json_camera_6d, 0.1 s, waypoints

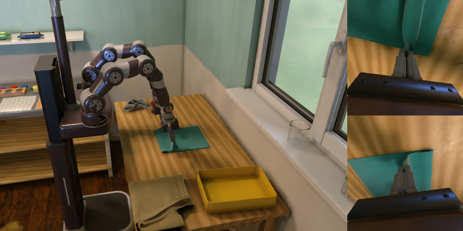R -6 135 1791, 15 82 55, -96 25 -12, 3. L -64 39 1988, 16 85 49, -96 25 -12, 6. Base. Camera 1074, 1 -87 -49
{"right": {"position": [-0.006, 0.135, 1.791], "rotation": [0.235, 0.508, -0.829, -0.961, 0.250, -0.119], "gripper": 0.003}, "left": {"position": [-0.064, 0.039, 1.988], "rotation": [0.230, 0.454, -0.861, -0.960, 0.251, -0.125], "gripper": 0.006}, "base": [0.000, 0.000, 0.000]}

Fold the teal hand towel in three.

{"right": {"position": [0.004, 0.141, 1.800], "rotation": [0.235, 0.501, -0.833, -0.966, 0.217, -0.141], "gripper": 0.003}, "left": {"position": [-0.054, 0.048, 1.993], "rotation": [0.232, 0.455, -0.860, -0.965, 0.218, -0.145], "gripper": 0.008}, "base": [0.000, 0.000, 0.001]}
